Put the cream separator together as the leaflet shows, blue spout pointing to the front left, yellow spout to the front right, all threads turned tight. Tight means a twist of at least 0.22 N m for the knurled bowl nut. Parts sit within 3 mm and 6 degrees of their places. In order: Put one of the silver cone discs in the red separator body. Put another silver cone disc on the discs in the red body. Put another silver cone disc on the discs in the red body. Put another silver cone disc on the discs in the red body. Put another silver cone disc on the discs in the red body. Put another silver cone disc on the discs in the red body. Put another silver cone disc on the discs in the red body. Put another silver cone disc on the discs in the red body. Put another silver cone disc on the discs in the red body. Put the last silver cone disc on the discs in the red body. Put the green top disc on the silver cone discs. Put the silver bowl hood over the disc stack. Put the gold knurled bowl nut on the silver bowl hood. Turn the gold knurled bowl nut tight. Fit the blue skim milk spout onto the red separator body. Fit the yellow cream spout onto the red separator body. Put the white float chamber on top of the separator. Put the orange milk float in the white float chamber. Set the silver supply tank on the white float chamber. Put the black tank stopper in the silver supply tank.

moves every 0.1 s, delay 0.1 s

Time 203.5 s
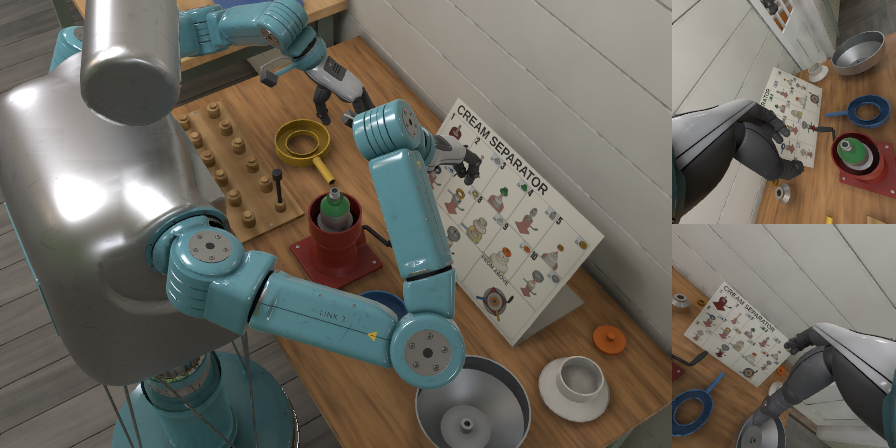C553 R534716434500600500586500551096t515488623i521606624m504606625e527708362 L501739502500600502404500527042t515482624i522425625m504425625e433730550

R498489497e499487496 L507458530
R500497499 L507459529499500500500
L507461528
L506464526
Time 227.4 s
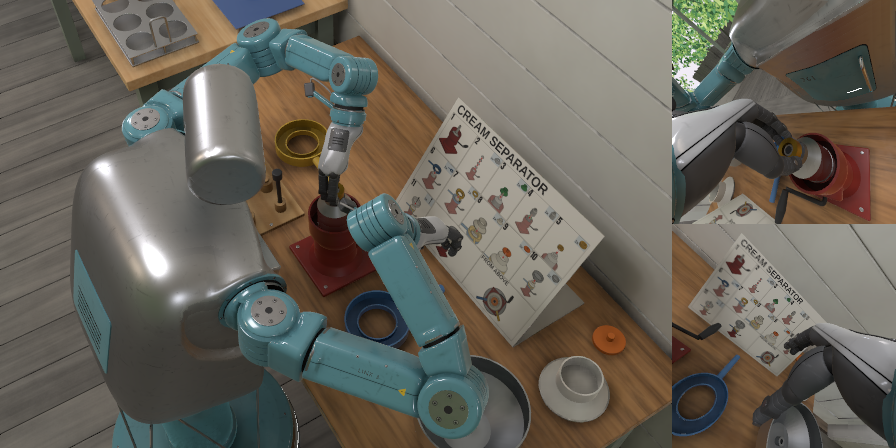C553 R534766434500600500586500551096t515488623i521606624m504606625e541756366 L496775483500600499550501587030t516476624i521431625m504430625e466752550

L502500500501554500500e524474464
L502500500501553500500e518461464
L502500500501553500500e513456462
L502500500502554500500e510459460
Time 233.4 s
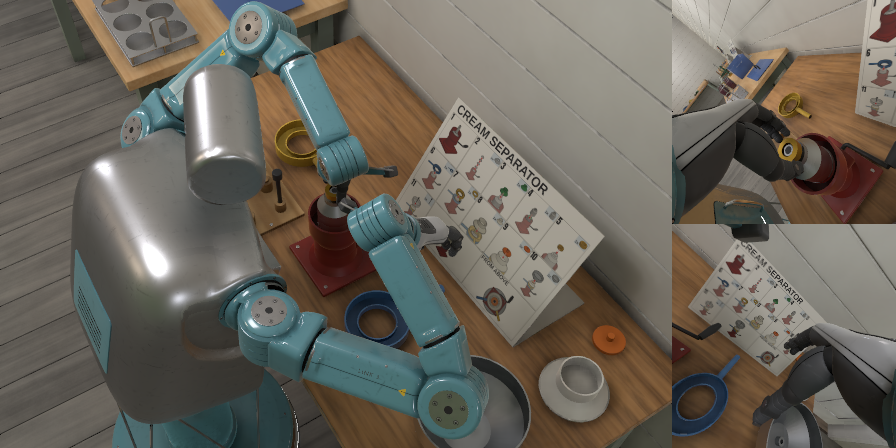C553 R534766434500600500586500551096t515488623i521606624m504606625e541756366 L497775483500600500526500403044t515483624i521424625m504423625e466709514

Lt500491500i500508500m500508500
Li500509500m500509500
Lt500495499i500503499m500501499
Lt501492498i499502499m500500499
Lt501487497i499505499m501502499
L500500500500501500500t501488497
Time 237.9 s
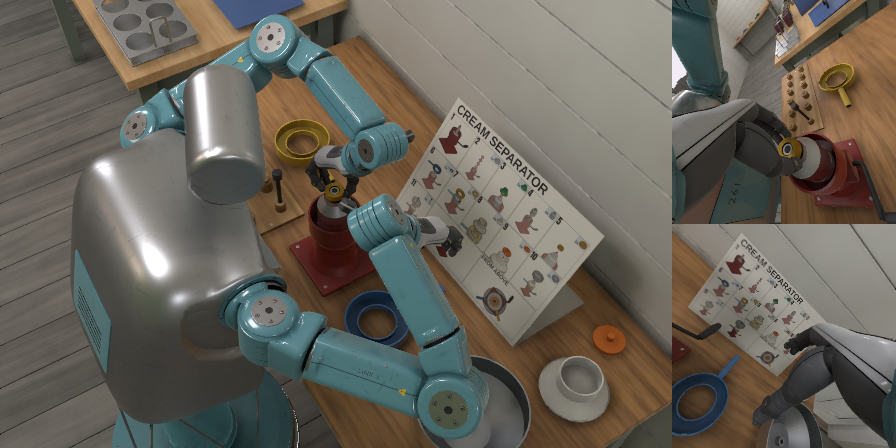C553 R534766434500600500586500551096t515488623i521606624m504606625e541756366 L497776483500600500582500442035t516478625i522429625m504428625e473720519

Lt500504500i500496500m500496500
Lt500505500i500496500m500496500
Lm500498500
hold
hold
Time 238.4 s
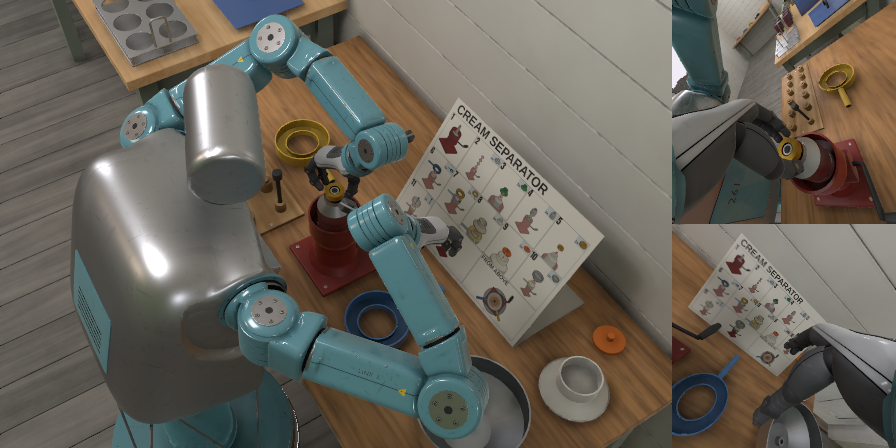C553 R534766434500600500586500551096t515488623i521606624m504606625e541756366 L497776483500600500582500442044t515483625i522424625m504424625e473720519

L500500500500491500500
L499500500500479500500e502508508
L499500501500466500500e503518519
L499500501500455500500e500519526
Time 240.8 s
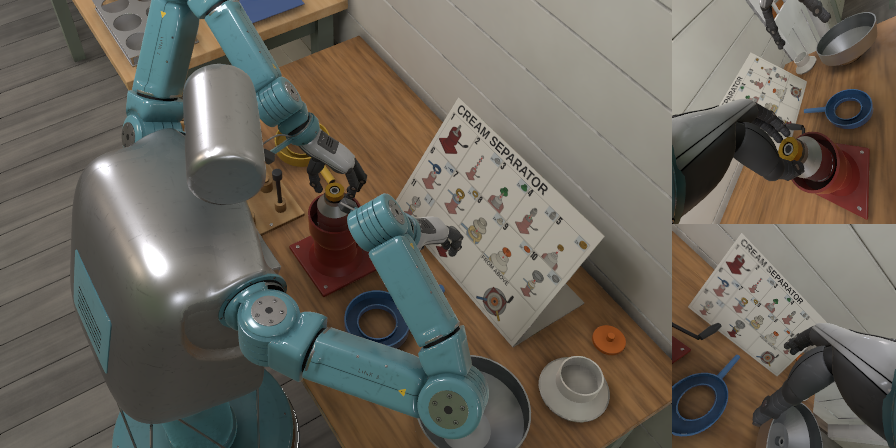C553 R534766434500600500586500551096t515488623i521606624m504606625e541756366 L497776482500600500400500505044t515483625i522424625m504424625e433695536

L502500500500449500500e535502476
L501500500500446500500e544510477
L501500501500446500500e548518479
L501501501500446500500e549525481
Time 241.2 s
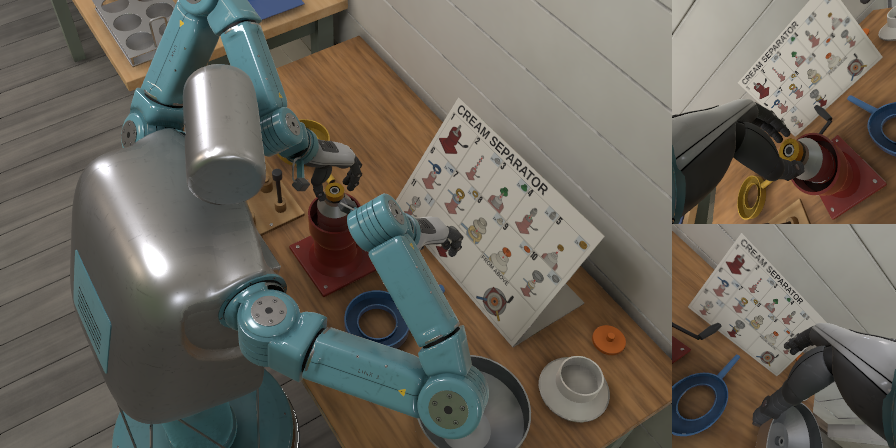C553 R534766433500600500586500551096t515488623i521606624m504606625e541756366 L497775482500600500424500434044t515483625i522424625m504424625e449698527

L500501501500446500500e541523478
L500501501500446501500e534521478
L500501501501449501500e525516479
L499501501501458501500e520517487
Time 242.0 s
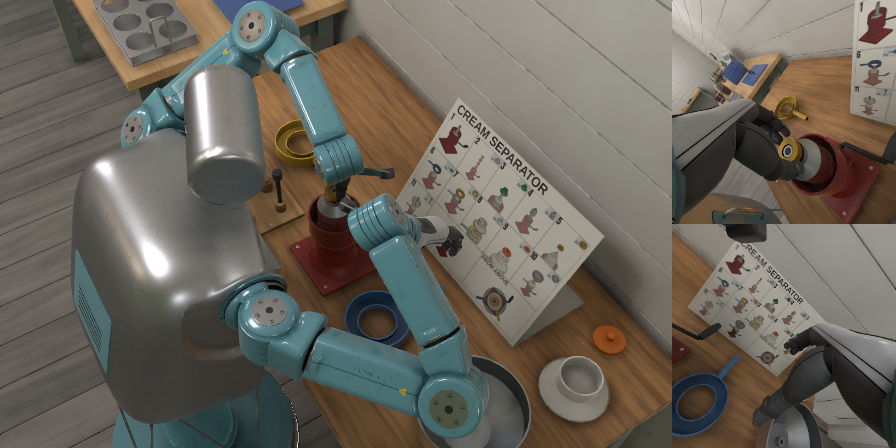C553 R534766433500600500586500551096t515488623i521606624m504606625e541756366 L497775483500600500520500402044t515483625i522424625m504424625e467711517

hold
hold
Lt500497500i499501500m500501500
Lt500492500i499507500m500506500
Lt500488500i500511500m500512500
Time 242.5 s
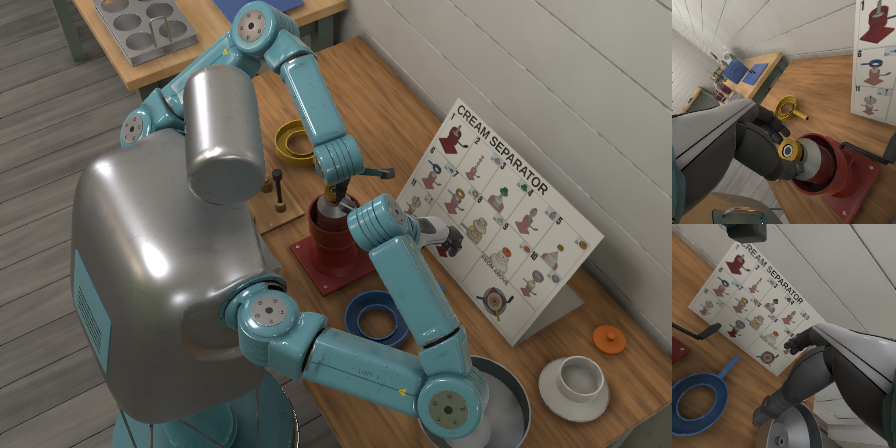C553 R534766434500600500586500551096t515488623i521606624m504606625e541756366 L498776483500600500520500402039t516480625i521426625m504426625e467711517

Lt500496499i500502500m500501500
Lt500493498i500501499m500498499
Lt501488497i500503499m500500499
Lt501488497i500505498
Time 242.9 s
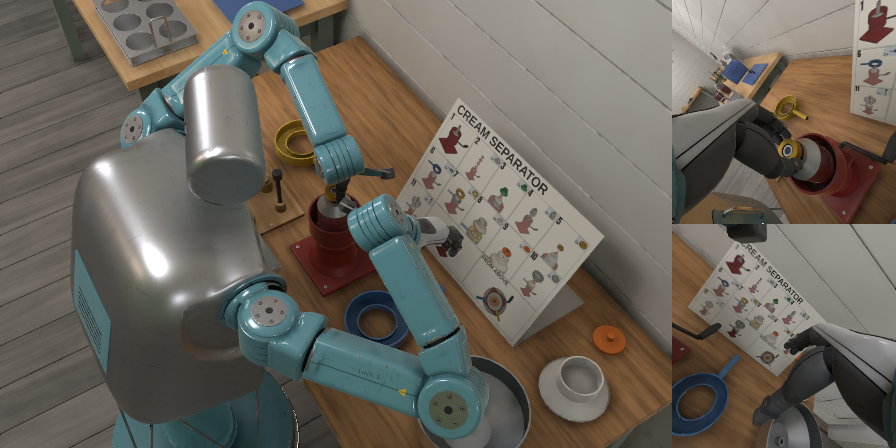C553 R534766433500600500586500551096t515488623i521606624m504606625e541756366 L498776483500600500519500402033t516477624i521430625m504428625e467711517

L499500501500509500500t500486497i500507498m500504499
L499500501500521500500
L500499500500535500500
L500500500500546500500i499506499e484490519
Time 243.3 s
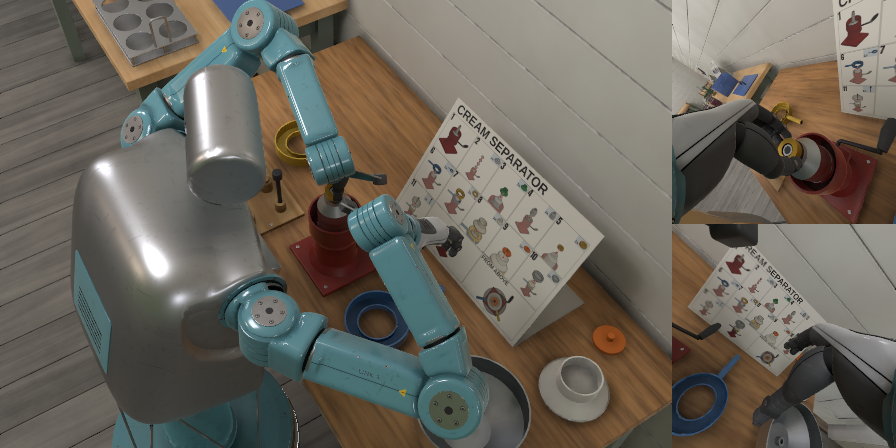C553 R534766433500600500586500551096t515488623i521606624m504606625e541756366 L498776482499600500483499401031t516476624i521432624m504430624e466710520

L499500500500553500500
L499499500500555500500
L499500501500555500500
L499500501500555499500
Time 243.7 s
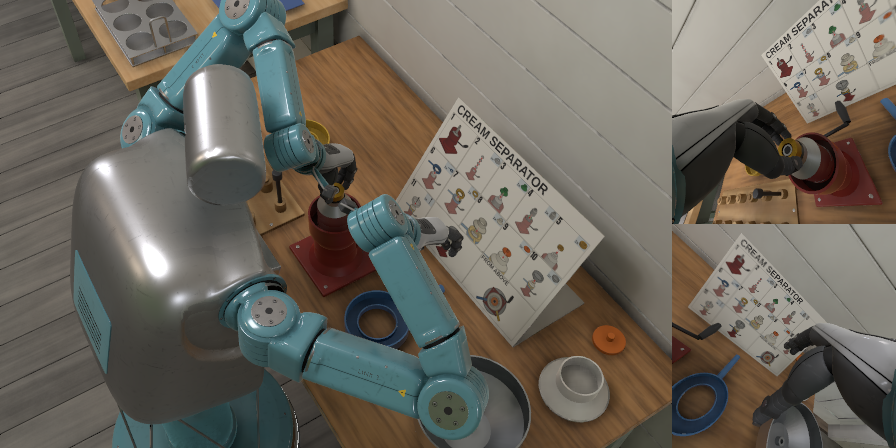C553 R534766433500600500586500551096t515488623i521606624m504606625e541756366 L497776482499600500418500442031t517476624i521431625m504430624e459711534

L499500501499555500500
L499500501499555500500
L499500501500555500500
L499500502500555499500
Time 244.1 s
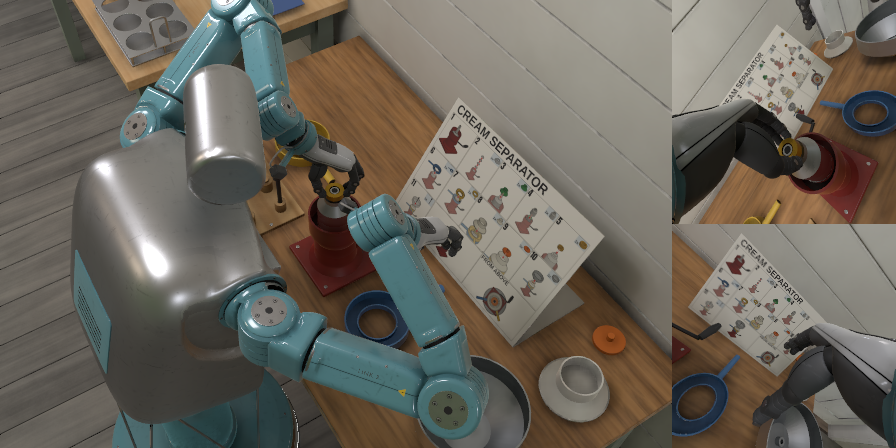C553 R534766433500600500586500551096t515488623i521606624m504606625e541756366 L496776482499600501402499518031t517476624i521431625m504429624e451724554

L499500502499554499500e481539532
L499500502499553500500t497487497
L500500502499553500500
L501500502499553500500
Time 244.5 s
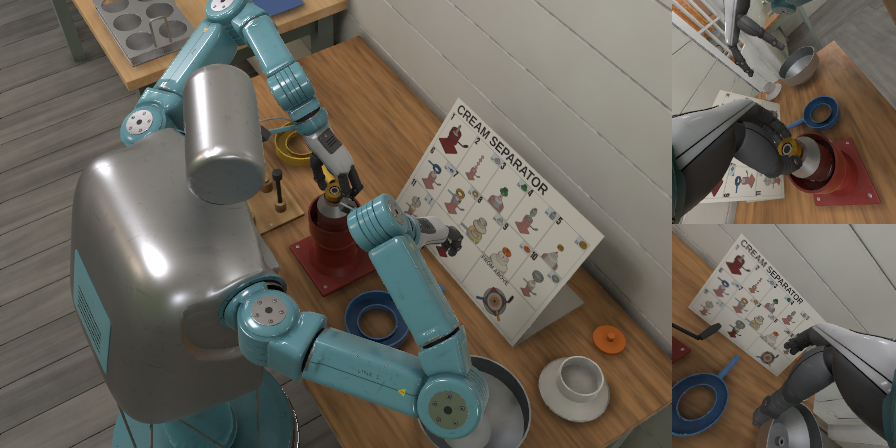C553 R534766434500600500586500551096t515488623i521606624m504606625e541756366 L496776482499600500441499581031t516475624i521430625m503429625e447740563

L501500502499553500500
L501500502500554500500
L501500502500555500500e532517479
L502500502499555500500
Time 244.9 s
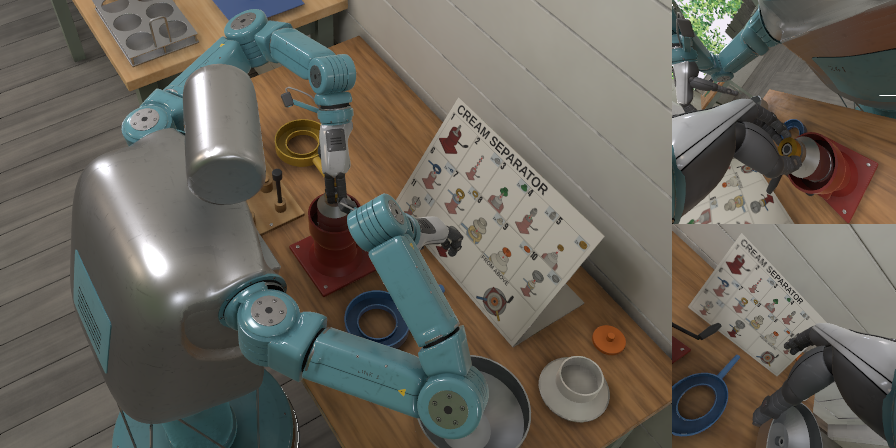C553 R534766434500600500586500551096t515488623i521606624m504606625e541756366 L496776483500600501505499600031t516475624i521430625m503428625e458750558

L502500501499555500500e534503468
L502500501500555500500e533496464
L501500500500555499500e528482463
L501500500500555500500e521467463
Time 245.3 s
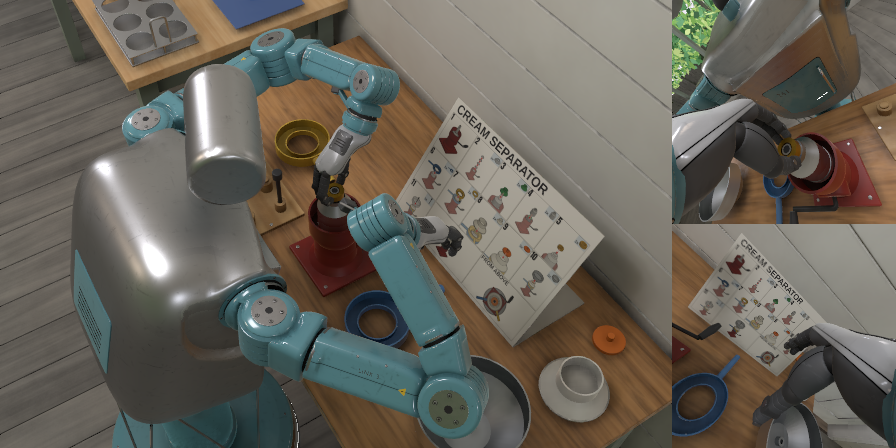C553 R534766434500600500586500551096t515488623i521606624m504606625e541756366 L496776483500600500575500566031t515475624i521430625m503428625e471749545

L501500500500555500500e515460463
L501500500500555500500e511461462
L501500499500555499500e505456461
L501500499501555499500e496450461
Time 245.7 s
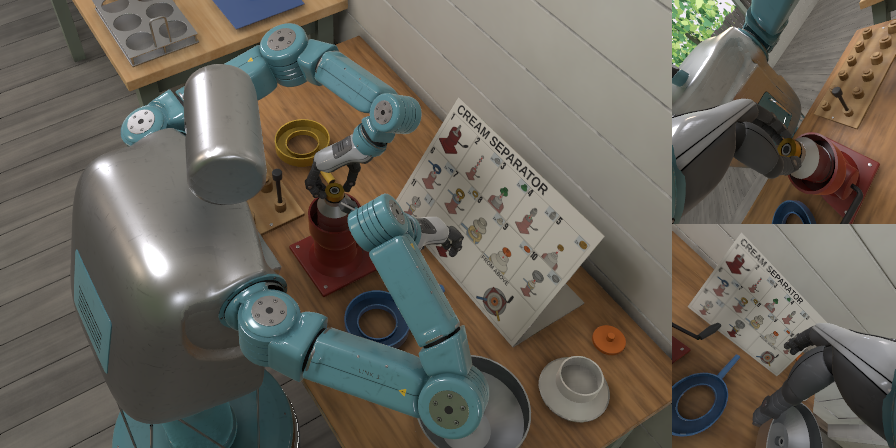C553 R534766434500600500586500551096t515488623i521606624m504606625e541756366 L497776483500600499600500494031t515475624i521431625m503428625e475732529

L500499499501550500500e493457465
L500499500501541500500e493472477
L500500500500527500500e495485488
L499500500500513500500
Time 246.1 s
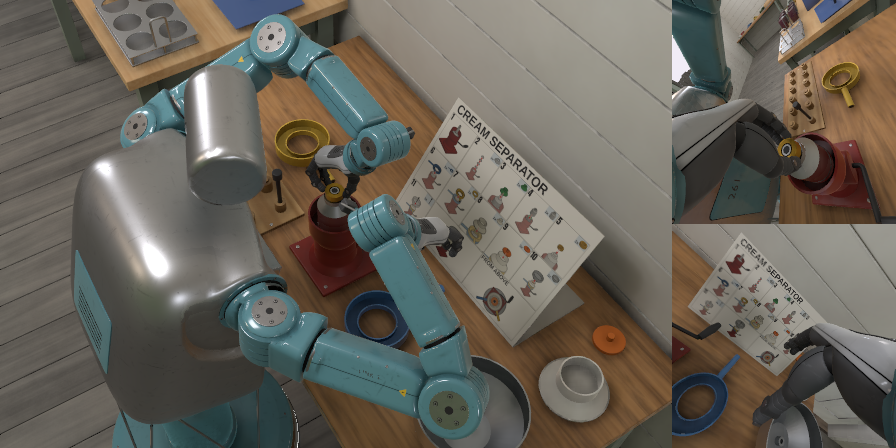C553 R534766433500600500586500551096t515488623i521606624m504606625e541756366 L497776483500600500579500438031t515476624i521431625m503429625e473720519

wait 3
Lt499494499i500503500m501502500
Lt500499500i500500501m500500501
Lt500501500i500499500m500499500
Lt500501500i500498500m500498500
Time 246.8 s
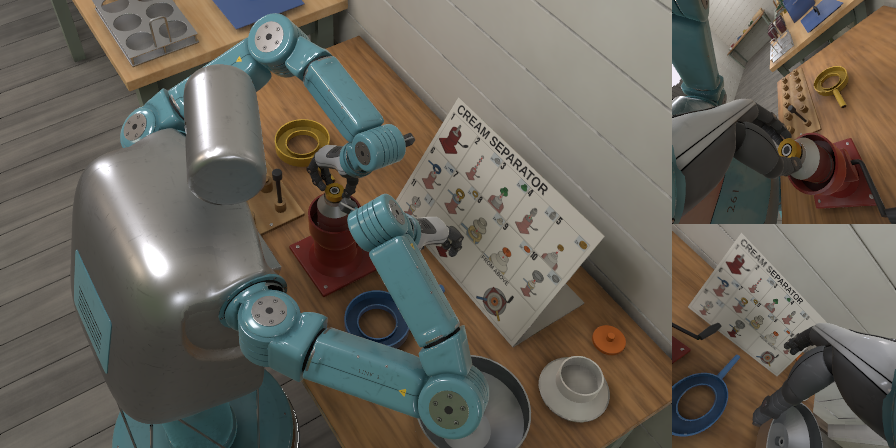C553 R534766434500600500586500551096t515488623i521606624m504606625e541756366 L497776483500600500578500437034t515478625i521430626m504428625e473719519

Lt500501499i500497499m500497499
Lt500502500i500497500m500497500
Lt500503500i500496500m500497500
Lm500499500
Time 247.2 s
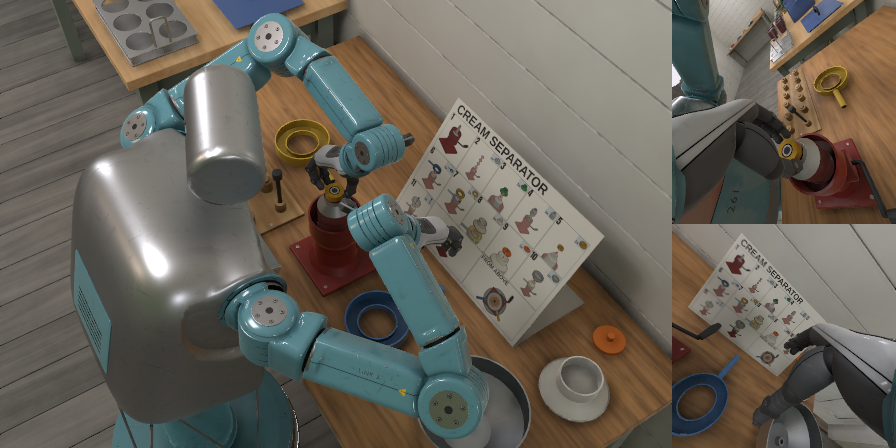C553 R534766434500600500586500551096t515488623i521606624m504606625e541756366 L497776483500600500578500437040t515480624i521427625m504425625e473719519

Lt500503500
Li500499500
L500500500500494500500t500501500i500499500m500499500
L500500500500482500500e501506507
L500500501500469500500i500499500e505517515
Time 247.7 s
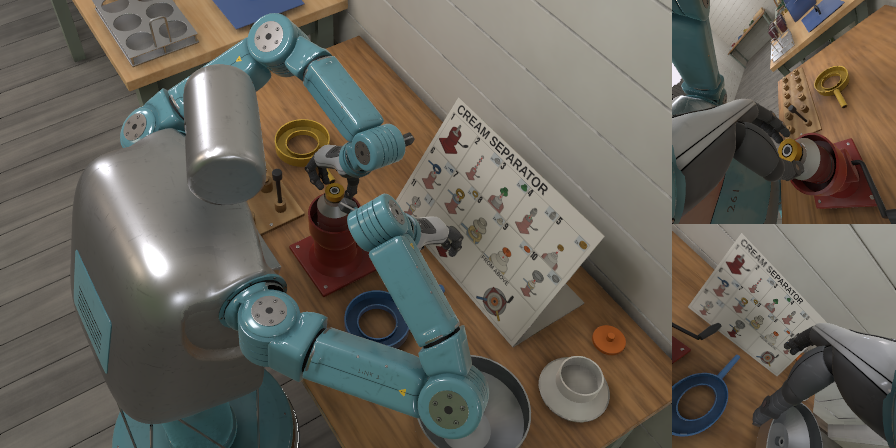C553 R534766433500600500586500551096t515488623i521606624m504606625e541756366 L497776483500600500584500446044t515483624i521424625m504424625e473720520

L499500501500457500500e504523524
L498500501500450500500
L498500500500448501500
L499500500500448500500
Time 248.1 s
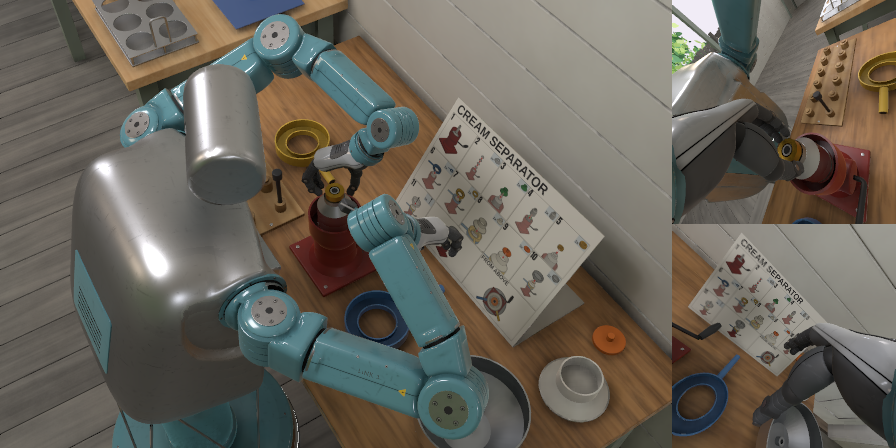C553 R534766434500600500586500551096t515488623i521606624m504606625e541756366 L497776484500600500600500502044t515483624i521424625m504424625e472726531

L499500500500448500500e482513539
L499500500500447500500e482523543
L499500500500447501500e476522543
L499500499499447500500
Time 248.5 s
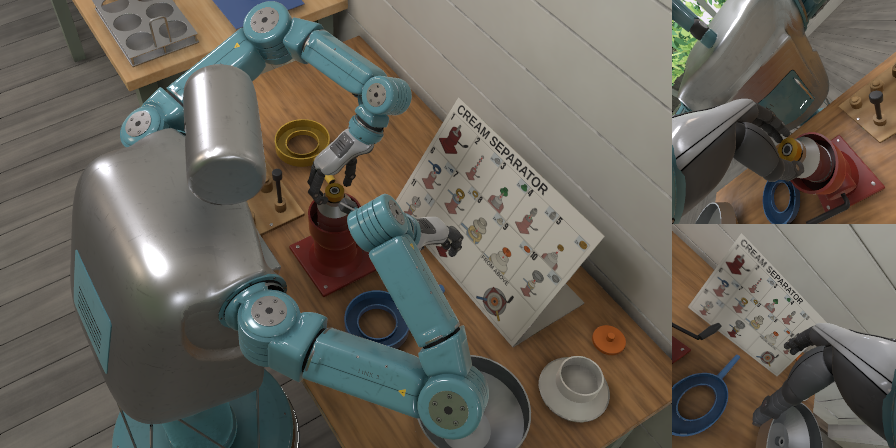C553 R534766434500600500586500551096t515488623i521606624m504606625e541756366 L496776483500600501570500571044t515483624i521424625m504424625e464733547

L498499498500448500500
Re500499500 L499500499500448500500e460483525
L500500499500448499500
L500500499500447499500e458464507
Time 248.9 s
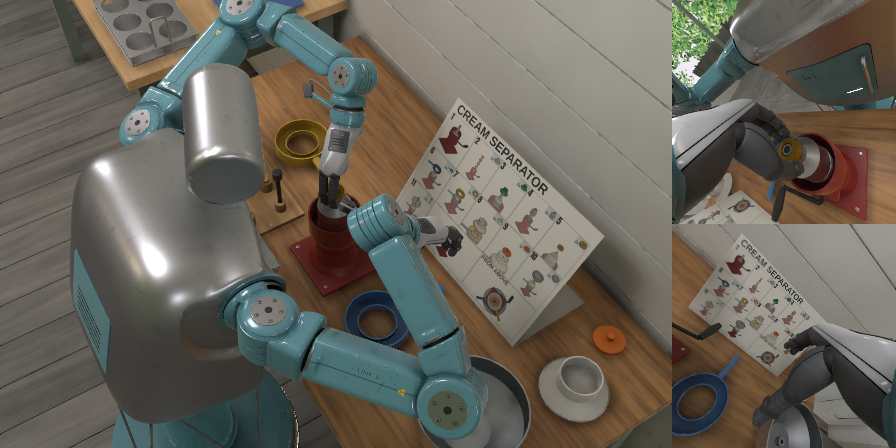C553 R534766434500600500586500551096t515488623i521606624m504606625e541756365 L496776483499600501492499600044t515483624i521424625m504424625e448727558

L500499498500447499500
L500499498500452499500e464447480
L500500499499459499500
L501500500500463500500
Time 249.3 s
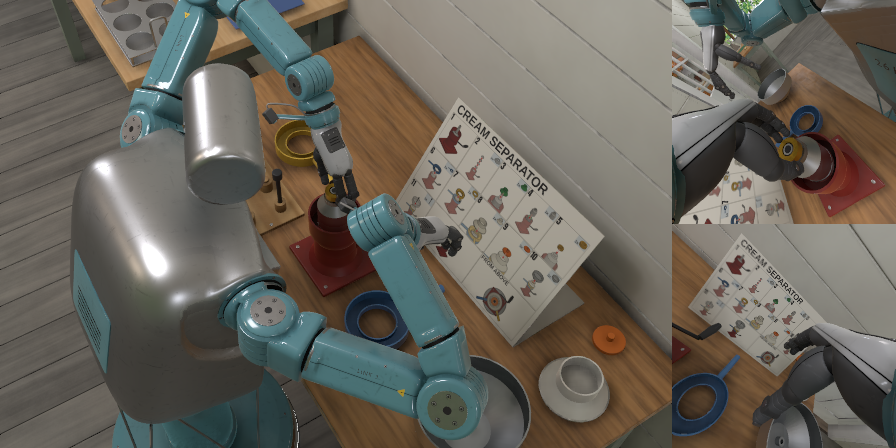C553 R534766433500600500586500551096t515488623i521606624m504606625e541755365 L496776482500600500430500571044t515483624i521424625m504424625e434707551

L500500500500466500500e483461461
L500500500501467500500e493479475
L500500500500468500500e502492486
L502500500500467499500e508494487
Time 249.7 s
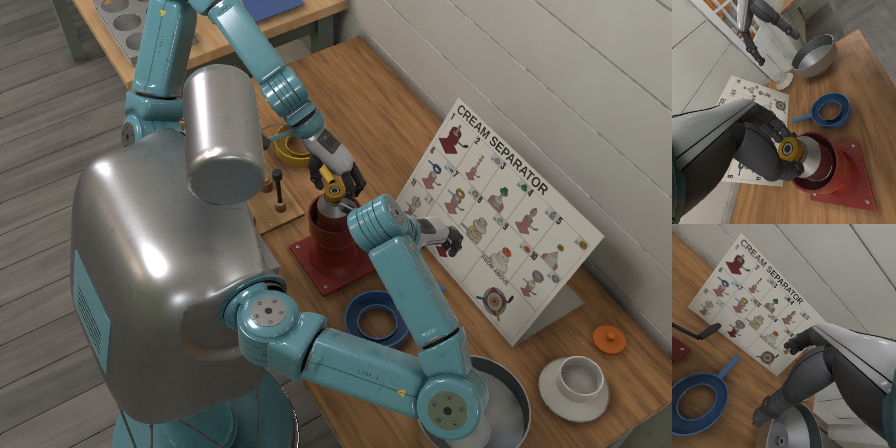C553 R534766433500600500586500551096t515488623i521606624m504606625e541756365 L496776482499600500407499536044t515483624i521424625m504424625e430696539

L501500499500459500500e515493480
L502500500500451500500e526497476
L502500500500448500500e537504477
L502500500500447499500e545511478
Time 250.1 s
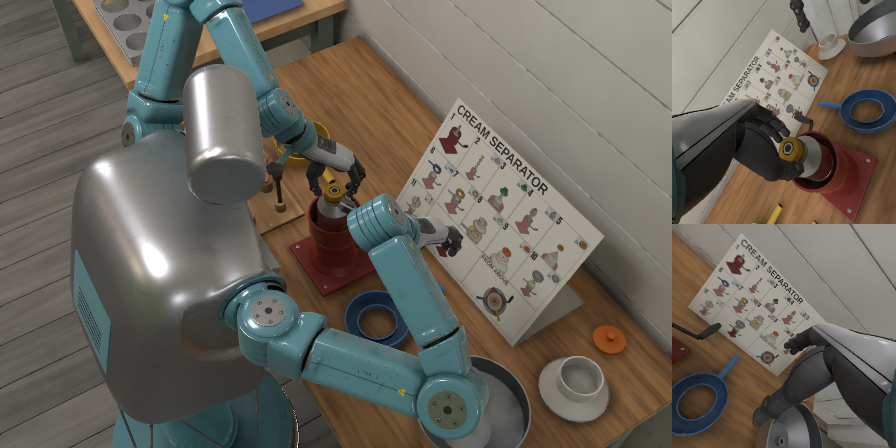C553 R534766433500600500586500551096t515488623i521606624m504606625e541755365 L497776482499600500403499475044t515483624i521424625m504424625e440695531

L501500500500447500500e549519480
L500501500500447500500e549526482
L500501501500447501500e538521477
L500501501500449501500e529517477
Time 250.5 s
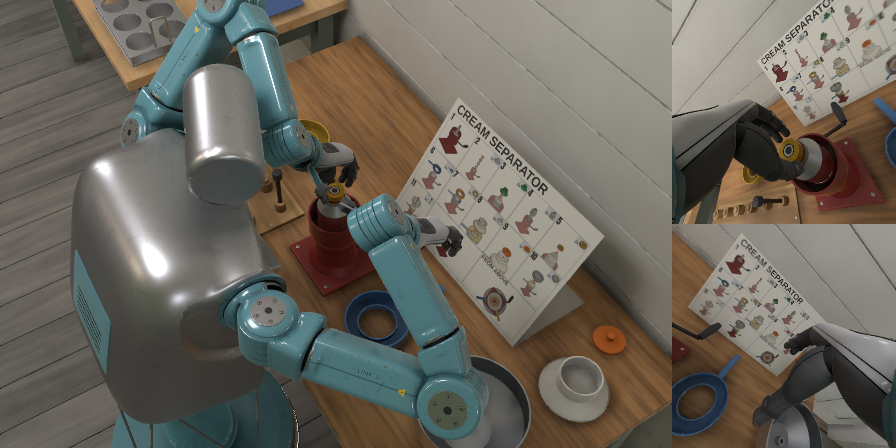C553 R534766434500600500586500551096t515488623i521606624m504606625e541755365 L497776482500600499456499410044t515483624i521424625m504424625e458704522

L499500501501458501500e521514483
L499501501501469501500e516513491
L500501500500483501500
hold
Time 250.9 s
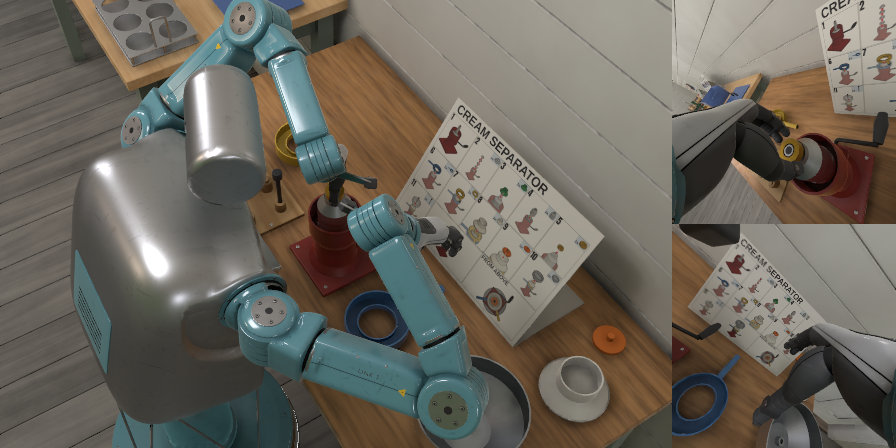C553 R534766434500600500586500551096t515488623i521606624m504606625e541755365 L497776483500600500500500400044t515483624i521424625m504424625e465709518

hold
hold
Lt500496500i500503500m500503500
Lt500491500i500509500m500508500
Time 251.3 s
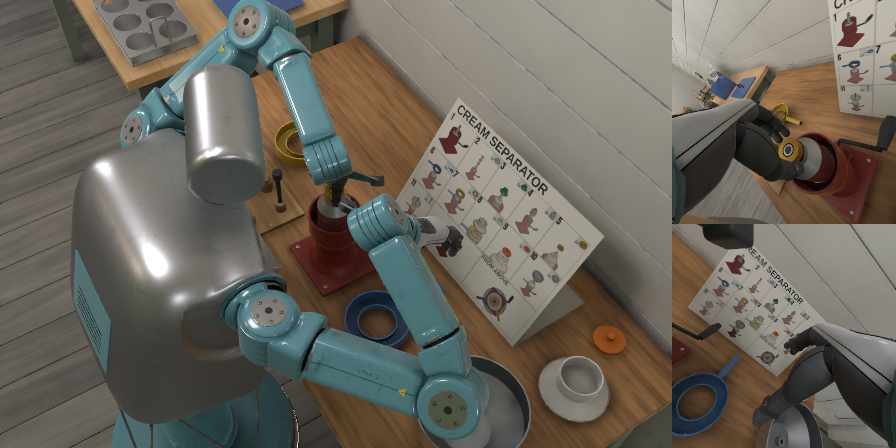C553 R534766434500600500586500551096t515488623i521606624m504606625e541755365 L497776483499600500502500400043t515482624i521424625m504424625e465709517

Lt500489500i500511500m500511500
Lt500497499i500501499m500499500
Lt500494498i500500499m501497500
Lt501488497i500504498m501499499
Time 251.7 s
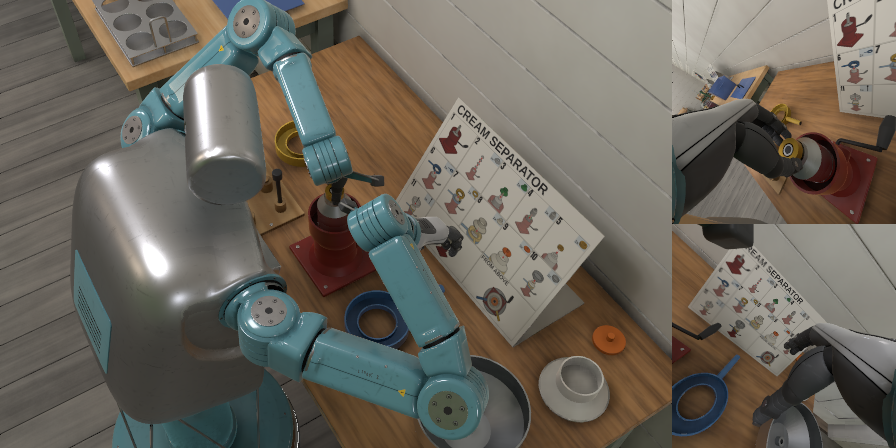C553 R534766433500600500586500551096t515488623i521606624m504606625e541755365 L497776482499600500502500400034t515478624i521430625m504428625e465709517

L499500501500503500500
L499500501500513500500t501487497i500507499m500504499
L500500501500526500500
L500500500500540499500t500488498
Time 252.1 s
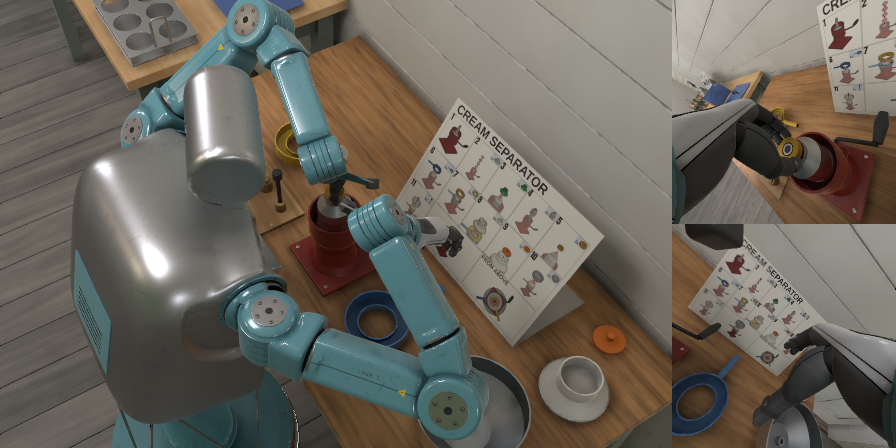C553 R534766433500600500586500551096t515488623i521606624m504606625e541755365 L497776482499600500476500403031t516477624i521431625m504430624e464709520

L499500500500550499500
L499500500500554500500
L499500500500555500500t499488497
L499500500500555500500
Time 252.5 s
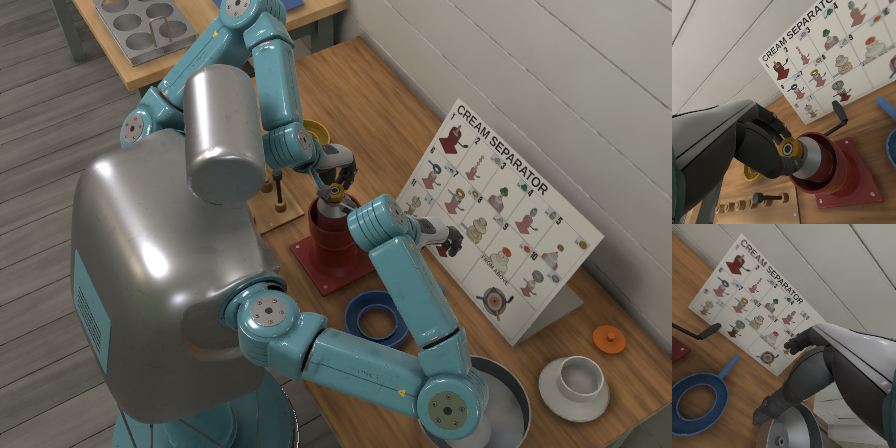C553 R534766433500600500586500551096t515488623i521606624m504606625e541755365 L497776482500600500415500447031t516476624i521430625m504430624e459712536

L499500500500555500500e477525551
L498500501500555500500
L498500501499555500500
L499500501499554500500
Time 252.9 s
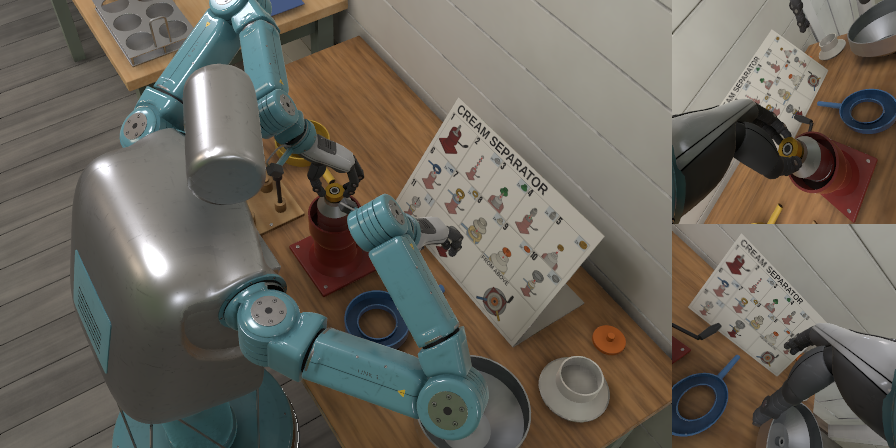C553 R534766433500600500586500551096t515488623i521606624m504606625e540755365 L496776482499600500401499513031t516476624i522430625m504429625e450725555

L499500501499553500500
L499500501499553500500
L499500501499553500500
L499500502499553500500e512530501
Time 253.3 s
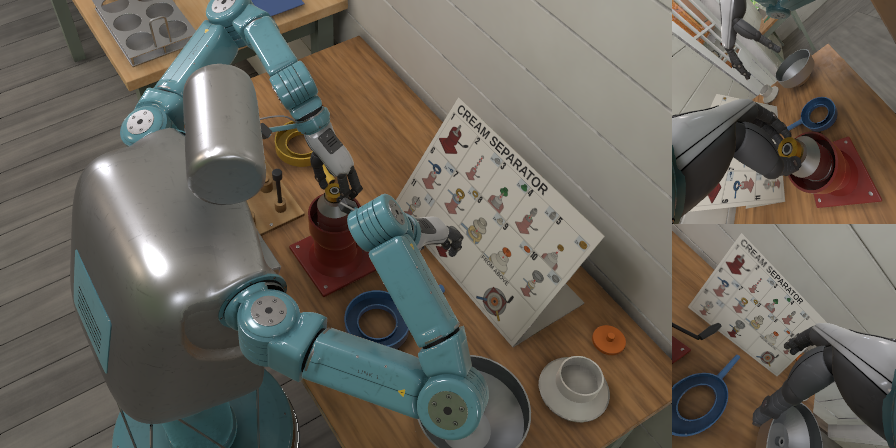C553 R534766434500600500586500551096t515488623i521606624m504606625e541755365 L496776482499600500438499578031t515475624i521430625m504429625e447741564

L499500502500554499500
L500500501500554499500
L500500501500555500500
L500500501500555500500e535510471
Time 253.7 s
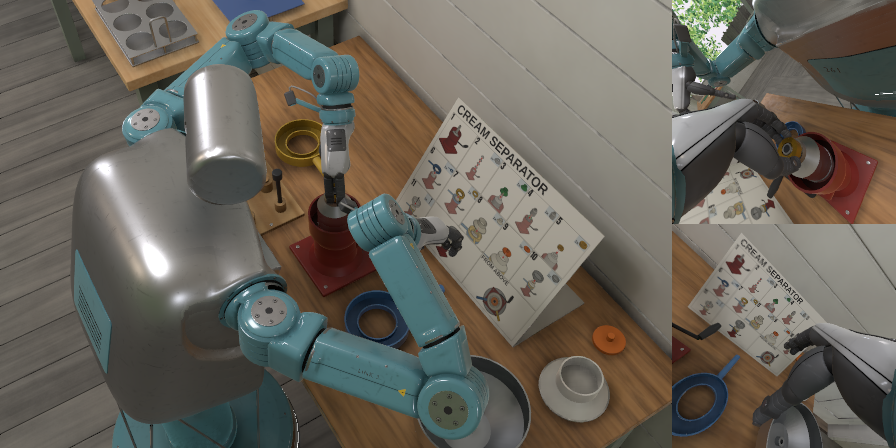C553 R534766434500600500586500551096t515488623i521606624m504606625e541755365 L496776483500600500511500599031t515475624i521430625m504429625e459751558

L500500501500555500500
L500500501501555499500e531492464
L500500501501555499500e525477465
L500500500501554499500e519465465
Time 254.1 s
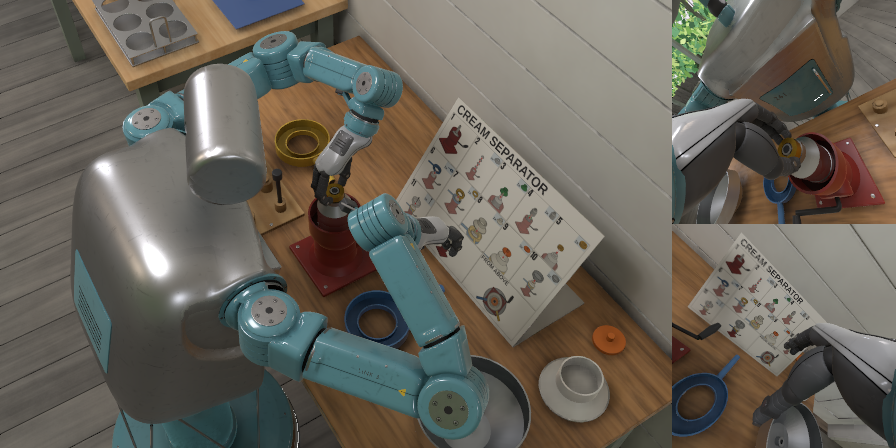C553 R534766434500600500586500551096t515488623i521606624m504606625e541755365 L496776483500600499579501561031t514476624i521430625m504429625e471749544

L500500500501554499500e514458463
L500500500501555499500e509457462
L500500500501555499500e502452462
L501500500501554499500e495449461
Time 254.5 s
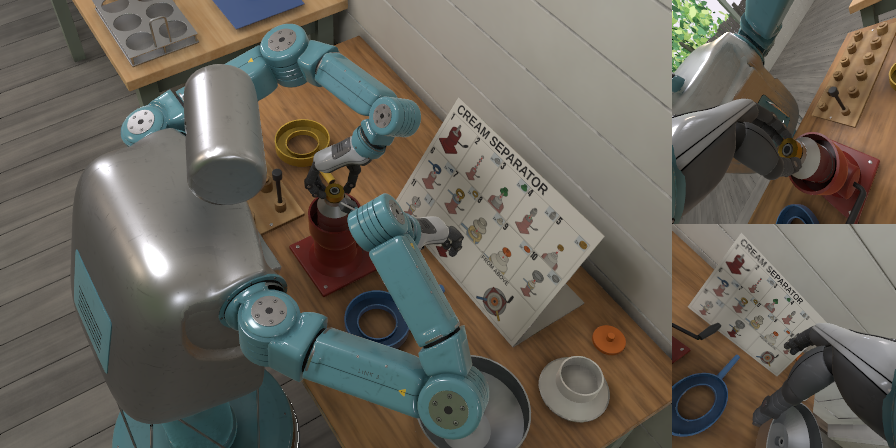C553 R534766434500600500586500551096t515488623i521606624m504606625e541755365 L497776483499600498597500478031t515477624i521431625m504430624e475731528

L501500501501553499500e492457466
L500500501501546499500e492472478
L500500501501536499500e495485488
L500500501501521498500
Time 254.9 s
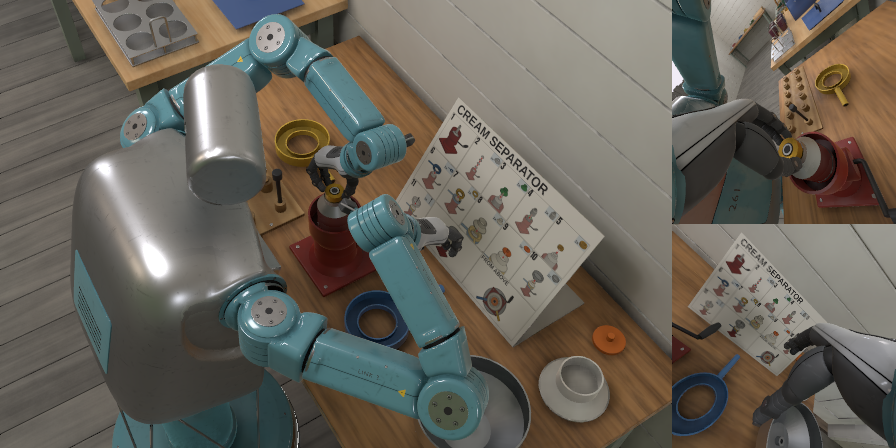C553 R534766433500600500586500551096t515488623i521606624m504606625e541756365 L497776483498600499571500429031t516477624i522431625m504430624e473719519

hold
L500500501501501499500
hold
hold
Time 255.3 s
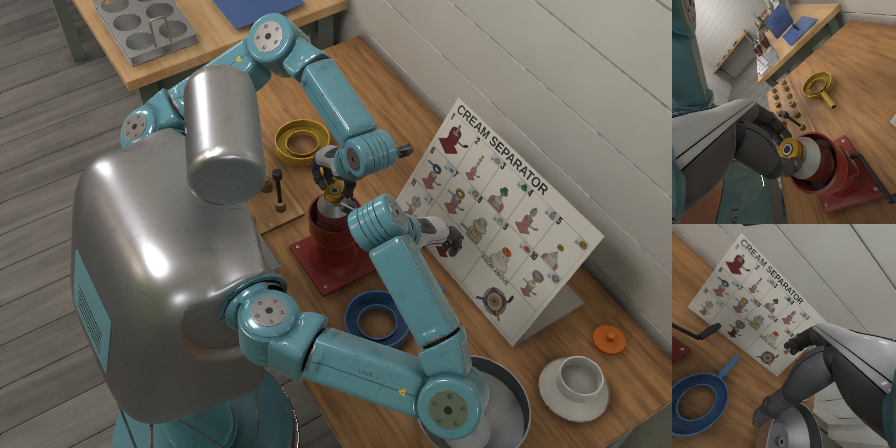C553 R534766434500600500586500551096t515488623i521606624m504606625e541755365 L497776483499600499566500425032t516477624i521431625m504430625e473719518

Lt500490498i499505499m500501500
Lt500496500i500502500
Lt500501500i500499500m500499500
Lt500501500i500499500m500499500
Lt500501500i500498500m500498500
L500500501t500502500i500497500m500497500
Lt500503500i500496500m500497500
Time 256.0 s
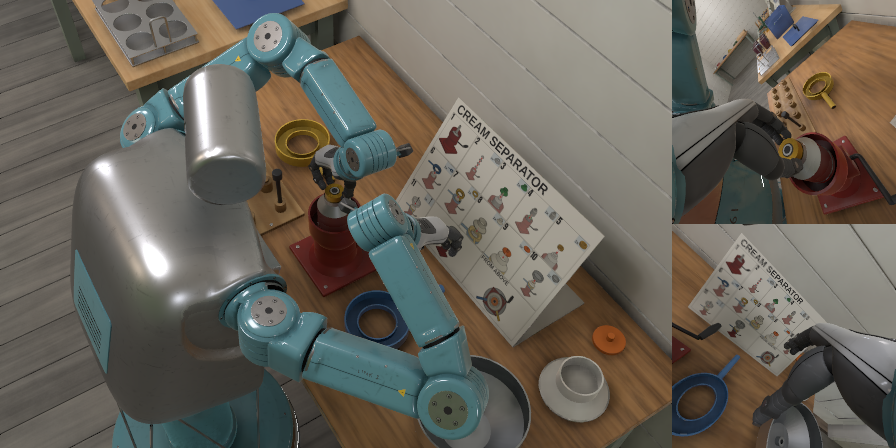C553 R534766434500600500586500551096t515488623i521606624m504606625e541755365 L497776483499600500566500425037t516480624i521428625m504428625e472719518

hold
Li500498500m500498500
hold
L500500500500499500500i500499500m500498500
L500500500500490500500i500499500
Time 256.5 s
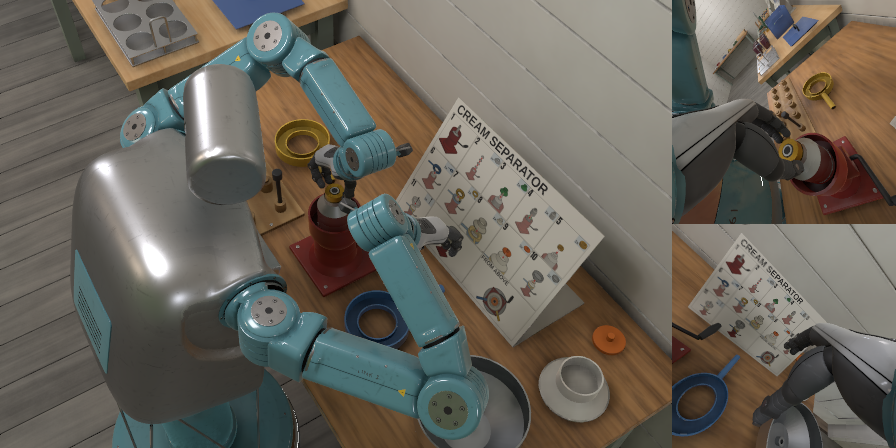C553 R534766434500600500586500551096t515488623i521606624m504606625e541755365 L497776483500600500566500425042t516482624i521425625m504425625e472718518

L500500500500478500500
L499500501500464500500e504514513
L499500501500453500500e504523524
L499501501500449500500i500499500
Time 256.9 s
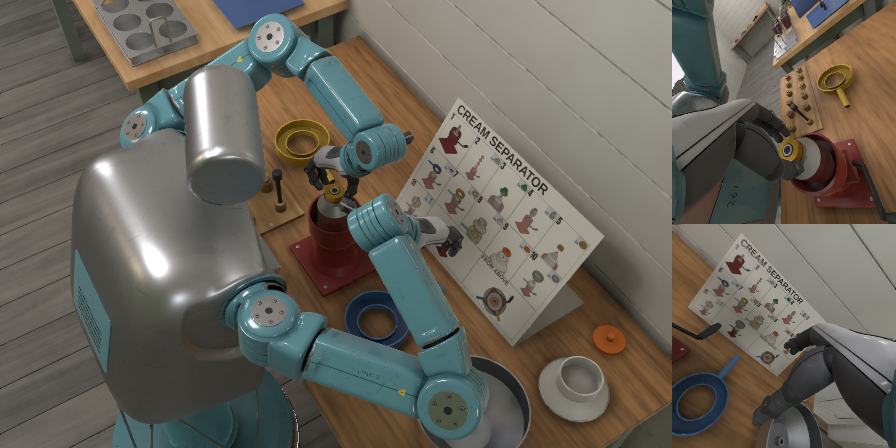C553 R534766433500600500586500551096t515488623i521606624m504606625e541755365 L497776483500600500590500456043t516482624i521424625m504424625e474724523

L499500501500448500500e494512529
L498500500500448500500
L498500500500448501500
L499500500500448501500e481515540
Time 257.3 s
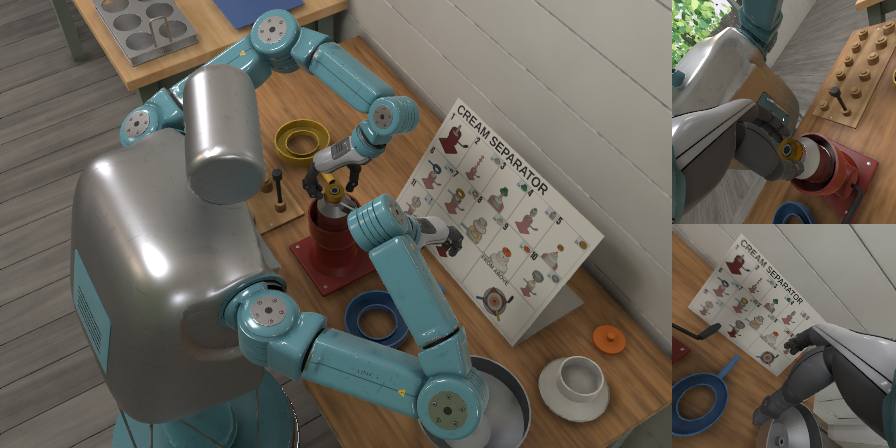C553 R534766434500600500586500551096t515488623i521606624m504606625e540755365 L496776483500600500596500530044t516482624i522424625m504424625e469727536

L500500500500447500500e478522544
L499500500500447500500
L499500499500448500500
L499499498500448500500e461484526
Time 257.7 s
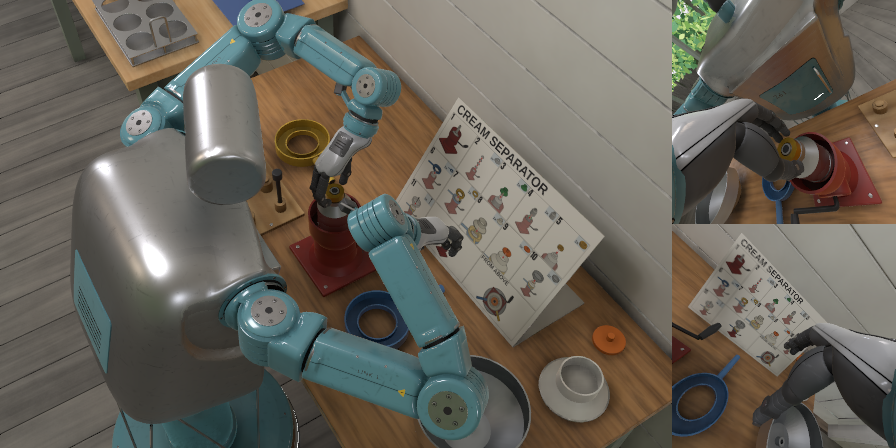C553 R534766434500600500586500551096t515488623i521606624m504606625e541756365 L496776483499600501540500592044t516482624i522424625m504424625e458732552

L500500499500448499500
L500500499500448499500e458469511
L500500499500448499500
L501499499500448499500e460447483
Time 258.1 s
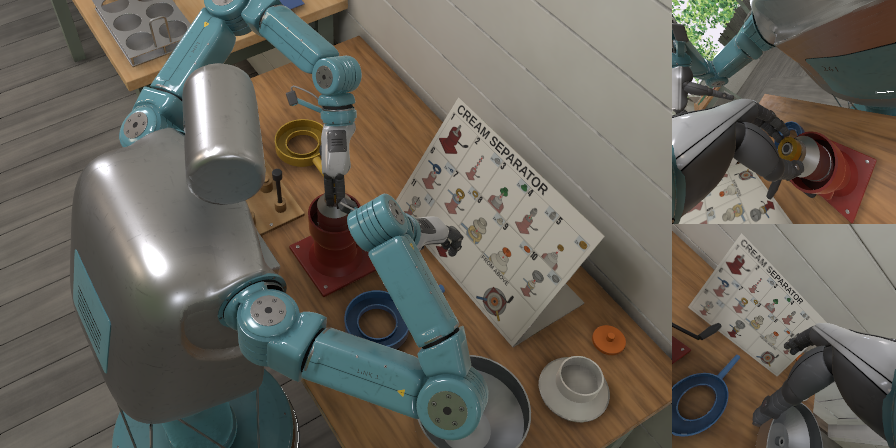C553 R534766434500600500586500551096t515488623i521606624m504606625e541756365 L496777483499600501474499597044t516482624i522423625m504424625e441719557

L500499499500449499500
L500500499500457499500
L500501500500466500500e482465465
L501500501500471500500e495487484
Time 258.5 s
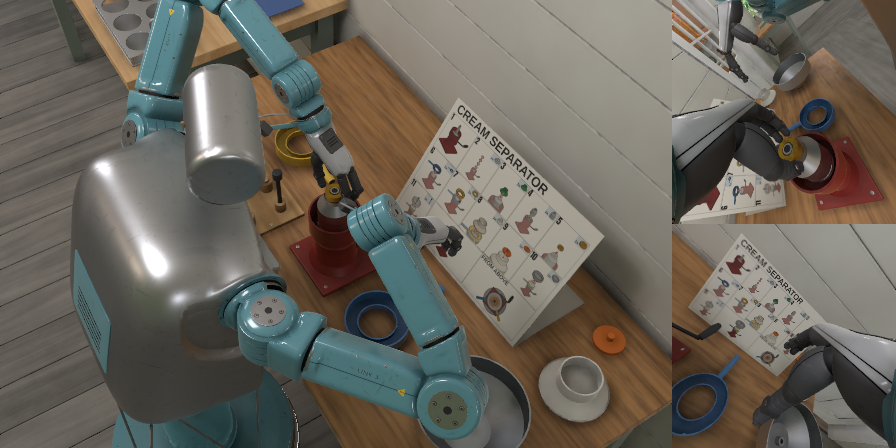C553 R534766433500600500586500551096t515488623i521606624m504606625e541755365 L496776482500600500420500559044t516482624i522423625m504424625e430698542

L501500501500471500500e502495491
L501499500501465500500e507493486
L501500499501459500500e513492480
L502500500500454499500e521495477
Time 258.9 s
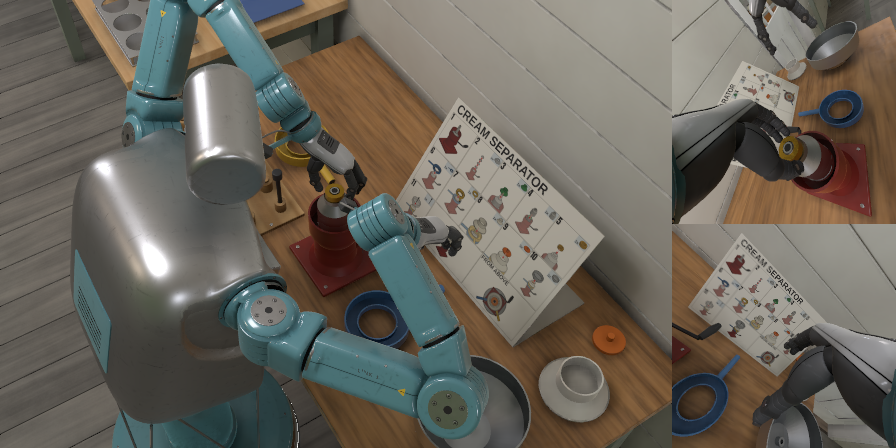C553 R534766434500600500586500551096t515488623i521606624m504606625e541755365 L496776482499600500401499516044t516482624i522423625m504424625e432695536

L502500500500450499500e532502478
L502500500500448500500e542509478
L502500500500447500500e547516480
L501500500500454500500e544521484
